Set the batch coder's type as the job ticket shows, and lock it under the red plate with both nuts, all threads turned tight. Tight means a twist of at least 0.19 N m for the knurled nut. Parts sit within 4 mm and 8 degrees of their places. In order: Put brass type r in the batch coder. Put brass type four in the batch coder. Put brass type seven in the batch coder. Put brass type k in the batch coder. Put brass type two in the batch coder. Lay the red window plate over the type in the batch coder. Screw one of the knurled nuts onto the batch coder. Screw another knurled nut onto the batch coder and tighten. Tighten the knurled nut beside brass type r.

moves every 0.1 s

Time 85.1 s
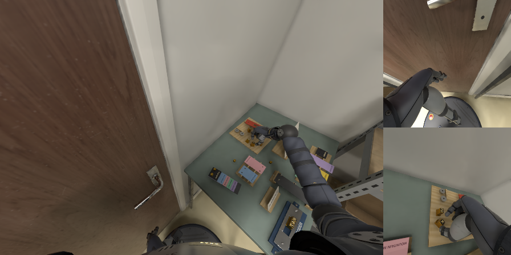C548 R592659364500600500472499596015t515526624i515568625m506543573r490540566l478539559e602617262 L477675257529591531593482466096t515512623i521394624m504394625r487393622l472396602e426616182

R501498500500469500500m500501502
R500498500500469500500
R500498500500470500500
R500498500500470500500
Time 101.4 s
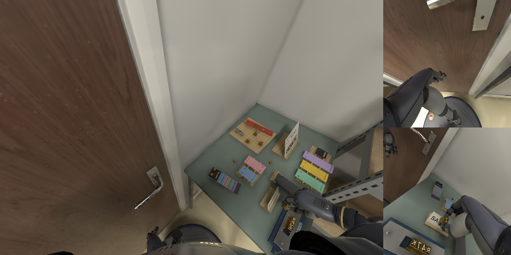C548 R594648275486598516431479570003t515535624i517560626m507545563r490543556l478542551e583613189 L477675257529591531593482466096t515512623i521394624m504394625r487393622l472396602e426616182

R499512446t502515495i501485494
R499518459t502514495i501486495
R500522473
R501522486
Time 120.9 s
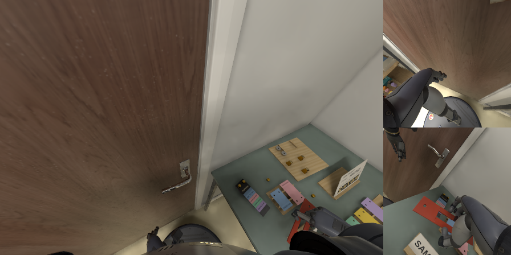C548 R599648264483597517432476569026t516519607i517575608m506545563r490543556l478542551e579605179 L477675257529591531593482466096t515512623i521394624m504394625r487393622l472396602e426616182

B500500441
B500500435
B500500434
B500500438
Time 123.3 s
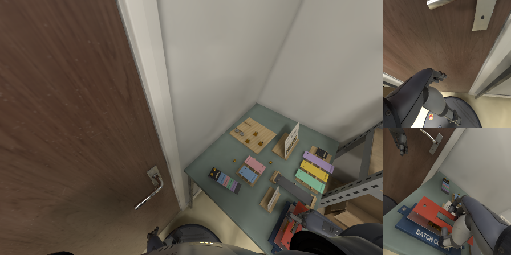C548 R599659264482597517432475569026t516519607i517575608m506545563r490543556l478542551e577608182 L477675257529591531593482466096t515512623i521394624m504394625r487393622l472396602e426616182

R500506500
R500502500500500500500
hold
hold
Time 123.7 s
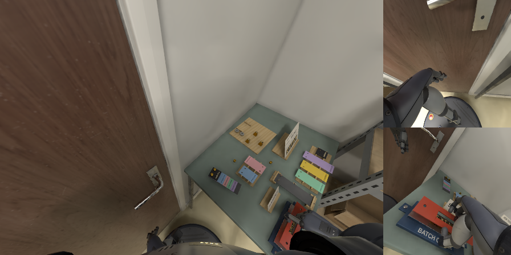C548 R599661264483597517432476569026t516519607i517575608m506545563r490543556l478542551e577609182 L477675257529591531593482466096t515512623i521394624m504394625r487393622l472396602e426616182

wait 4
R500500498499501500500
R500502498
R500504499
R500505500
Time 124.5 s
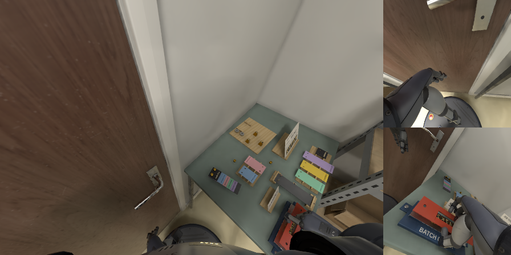C548 R599662263483597516433477570026t516519607i517575608m506545563r490543556l478542551e577609182 L477675257529591531593482466096t515512623i521394624m504394625r487393622l472396602e426616182

R500504500
R499503501
R498501502
R498500502498500498500
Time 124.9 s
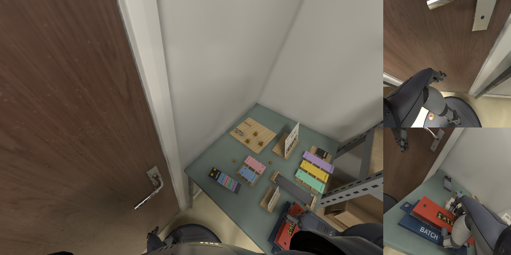C548 R598664264483597516433477570026t516519607i517575608m506545563r490543556l478542551e577609182 L477675257529591531593482466096t515512623i521394624m504394625r487393622l472396602e426616182

R499501501493500494500
R499501501490500491500
R499501501490500490500
R499502501493500492500
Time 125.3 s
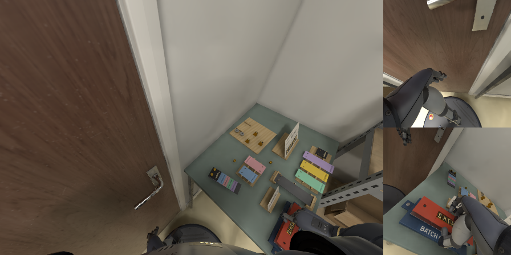C548 R598664264495600503431494572026t516519607i517575608m506545563r490543556l478542551e579608182 L477675257529591531593482466096t515512623i521394624m504394625r487393622l472396602e426616182

R499503500496500496500
R500504499
R500505500
R500505500
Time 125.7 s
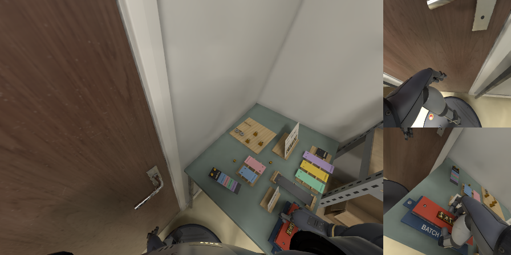C548 R598666264498600500431499572026t516519607i517575608m506545563r490543556l478542551e580608182 L477675257529591531593482466096t515512623i521394624m504394625r487393622l472396602e426616182

R500505500
R500505500
R500504500
hold
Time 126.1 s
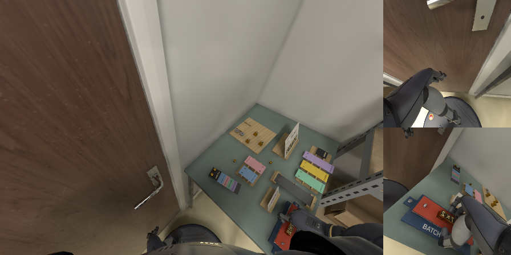C548 R598668264498600500431499572026t516519607i517575608m506545563r490543556l478542551e579608182 L477675257529591531593482466096t515512623i521394624m504394625r487393622l472396602e426616182

hold
Rt500509497i501492498
Rt500503499i500497499
Rt500499500i500501500
Rt500497501i500502500
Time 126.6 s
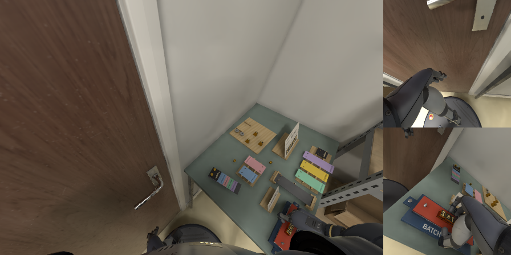C548 R598668264498600500431499572026t516519607i516575608m506545563r490543556l478542551e579608183 L477675257529591531593482466096t515512623i521394624m504394625r487393622l472396602e426616182

Rt500496502i500504500
Rt499495504i499506504m500499503r500499502l500499501
Rt499496503m500499506r500496503l501498505
Rt499497502r500499505l500499503
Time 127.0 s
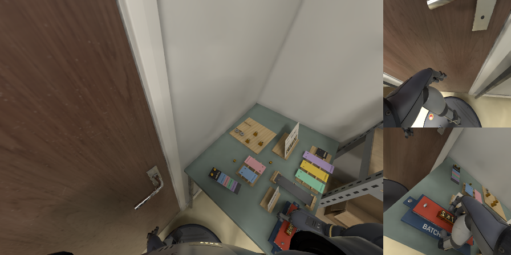C548 R598668264498600500431499572034t516514610i516581611m506544565r490542557l478541552e579608183 L477675257529591531593482466096t515512623i521394624m504394625r487393622l472396602e426616182

Rm500500506r500499503l501498506
Rm500500505r500501505
R500498500m500499505r500499505
R500489500r500499505l500500502
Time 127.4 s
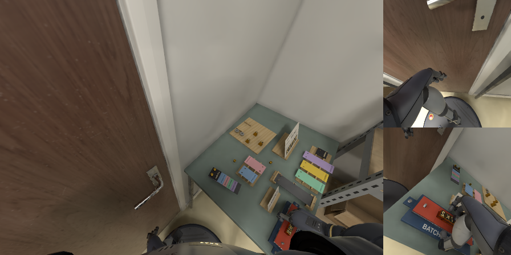C548 R598668264498600500431499572035t515513611i515581612m506544573r490541564l479539558e579608182 L477675257529591531593482466096t515512623i521394624m504394625r487393622l472396602e426616182

R500480500r500500502
R500478499m500500501r500500501
R500481500
R500489500
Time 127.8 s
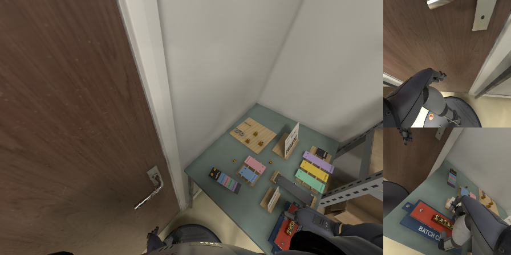C548 R598659264498600500431499572035t515513611i515581612m506543574r490540566l478539559e581606181 L477675257529591531593482466096t515512623i521394624m504394625r487393622l472396602e426616182

R500496500
hold
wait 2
Rt500499501i500501502m500500501
Rt501495506i501506508m499501512
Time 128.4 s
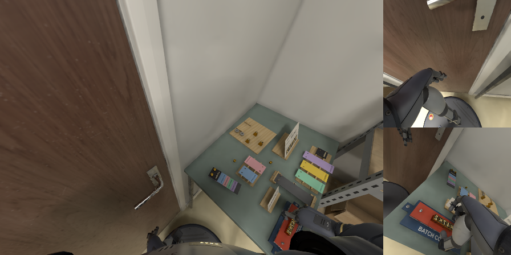C548 R598658264498600500431499572035t515512611i515582612m506543574r490540566l478539559e581605180 L477675257529591531593482466096t515512623i521394624m504394625r487393622l472396602e426616182

Rt502488511i503516512m499510532
Rt501481511i505519510m499538546
Rt499481506i507516504m501560538
Rt501487502i506508501m501546521
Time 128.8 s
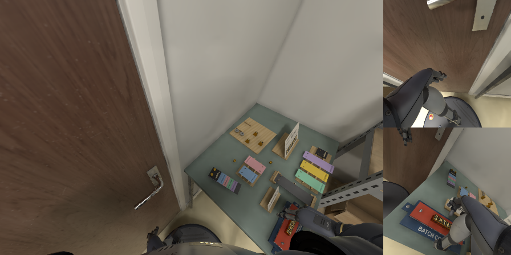C548 R598658264498600500431499572079t516494623i520602624m505575622r490540566l478539559e581605180 L477675257529591531593482466096t515512623i521394624m504394625r487393622l472396602e426616182

Rt500495500i503501501m501528503
Rt499498500i501501500m501512499
hold
Rm500504500
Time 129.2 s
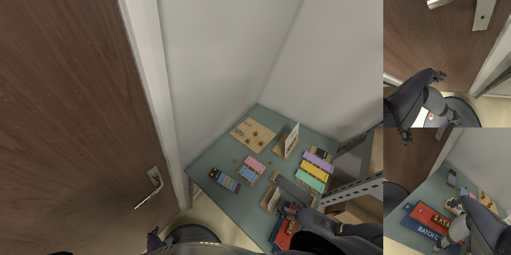C548 R598658264498600500431499572096t515488623i523603625m507606625r490540566l478539559e581605180 L477675257529591531593482466096t515512623i521394624m504394625r487393622l472396602e426616182

hold
R499496504t500508501i501493500m500490500
R498487510500501500500t500511501i501490500m500488500
R496479521500502500500t500515501i500490500m500488500e509507511
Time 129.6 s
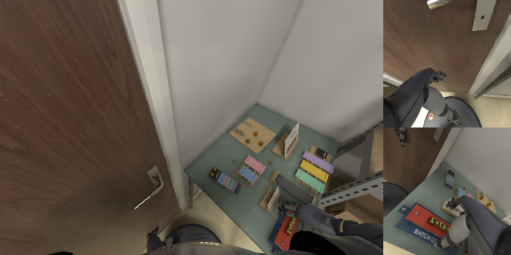C548 R598655267498600500432499573084t515497624i524594626m506597625r490540566l478539559e583606181 L477675257529591531593482466096t515512623i521394624m504394625r487393622l472396602e426616182

R494473532500503500500t500513500i500490499m500488500
R492477544500504500500t500512500i500489500m500488500
R490488553500504500500t500513500i500488500m500488500
R489496559501504500500t500513500i500487500m500488500
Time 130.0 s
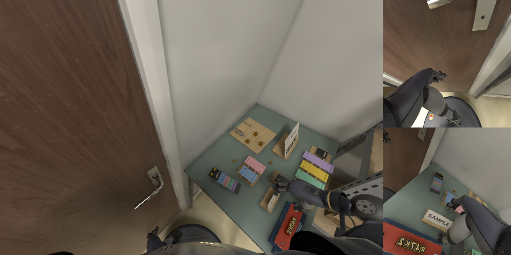C548 R595647284498600500435499576059t515510624i524583625m506584625r490540566l478539559e592612194 L477675257529591531593482466096t515512623i521394624m504394625r487393622l472396602e426616182

R489499560501505500500t500511500i500488500m500488500e516522551
R488501559501505500500t500509500i500489500m500488500e511520553
R488502559501504500500t500507500i500495500m500495500e509516554
R489503559501504500500t500502500i500497500m500496500e505513555
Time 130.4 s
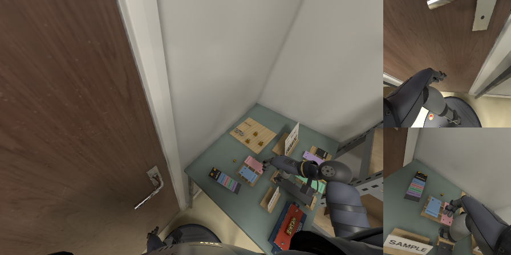C548 R589648313498600500441499581033t515523624i524570625m506571625r490540566l478539559e598620217 L477675257529591531593482466096t515512623i521394624m504394625r487393622l472396602e426616182

R489506559501505500500m500499500
R488509559501505500500t500503499i500496499m500496499
R488509559501504500500t500502500i500499500m500499500
R488509559502504500500t500506499i500497499m500497499e487505553
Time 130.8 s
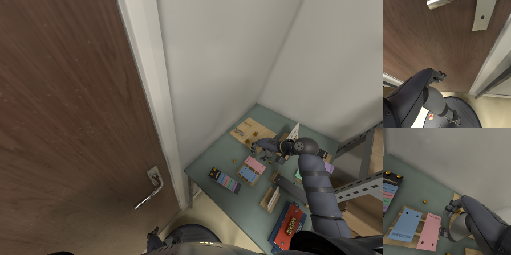C548 R584651340498600501447499585028t515525624i524568625m506568625r490540566l478539559e598623242 L477675257529591531593482466096t515512623i521394624m504394625r487393622l472396602e426616182

R488509559502504500500t500500501i500501500m500501500e483503552
R488509559501504500500t500499500i500501500e482498552
R488509559501504500500e481494551
R488509557501504500500t500499500
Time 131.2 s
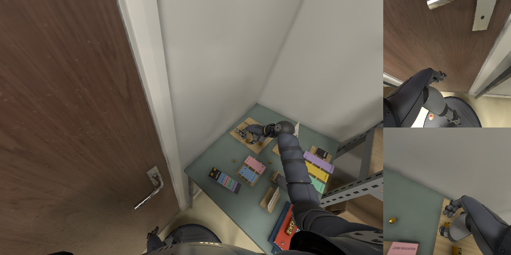C548 R580655366498600501452498588029t515525624i524568625m506569625r490540566l478539559e591622265 L477675257529591531593482466096t515512623i521394624m504394625r487393622l472396602e426616182

R488509555501504500500
R489508548502504500500
R491507540502503500500
R493506530501502500500
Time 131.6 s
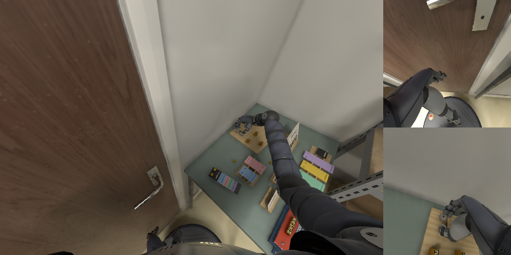C548 R576657386499600503457497590029t515524624i524569625m506569625r490540566l478539559e583615284 L477675257529591531593482466096t515512623i521394624m504394625r487393622l472396602e426616182

R494504521
R496503512501501500500
R498501505
hold
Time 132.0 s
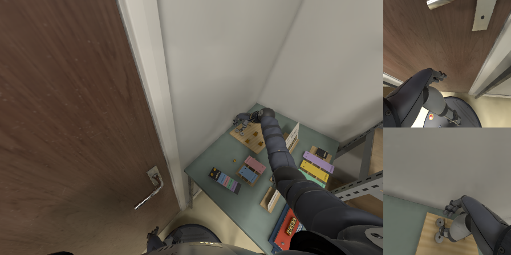C548 R575658390499600503458496591029t515524624i524569625m506569625r490540566l478539559e581612290 L477675257529591531593482466096t515512623i521394624m504394625r487393622l472396602e426616182

hold
hold
hold
R498508503500501500500
R497514505
